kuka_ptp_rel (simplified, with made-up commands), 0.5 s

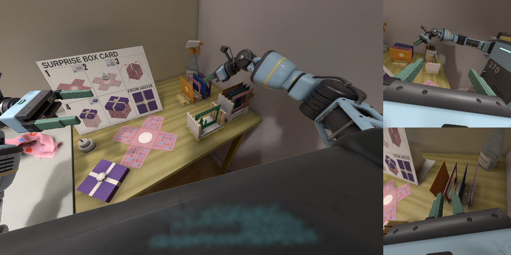R joints 89 42 -79 62 -69 44 -38, 694 -255 166, 56 57 -60, 71 -71 -1, 20. L joints 42 37 -4 105 -57 80 -44, 425 199 296, 1 -100 -7, -100 -1 6, 110. Torso joints 509. Base. Camera 99 -19 516, 63 -16 -76, -25 -97 0

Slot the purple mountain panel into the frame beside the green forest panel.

R: PTP_REL {A1 4.74, A2 -10.18, A3 -10.23, A4 -14.66, A5 -16.46, A6 -10.16, A7 29.92}
L: PTP_REL {A1 -0.02, A2 0.01, A3 0.00, A4 0.17, A5 -0.03, A6 -0.08, A7 0.09}
